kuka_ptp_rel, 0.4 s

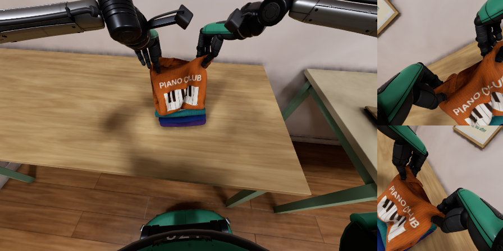R joints 112 53 -100 103 91 -39 17, 577 -85 224, 13 22 -97, 76 60 24, 3, tips 22 37 125, 22 57 127, 2 52 126, -13 47 121, -28 49 109. L joints 109 40 -92 112 53 -76 81, 559 60 222, 19 -6 -98, -98 -4 -19, 4, tips 13 -33 125, 22 -53 126, 3 -52 128, -13 -49 123, -27 -49 109. Torso joints 224. Base. Camera 143 -6 465, 59 -5 -81, -7 -100 1

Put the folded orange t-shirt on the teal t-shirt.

R: PTP_REL {A1 -2.66, A2 -4.94, A3 0.20, A4 -7.51, A5 2.88, A6 -1.49, A7 -4.73}
R: GRIP(0.0)
L: PTP_REL {A1 -2.33, A2 -1.98, A3 -0.35, A4 -6.63, A5 1.66, A6 3.11, A7 -4.12}
L: GRIP(0.0)
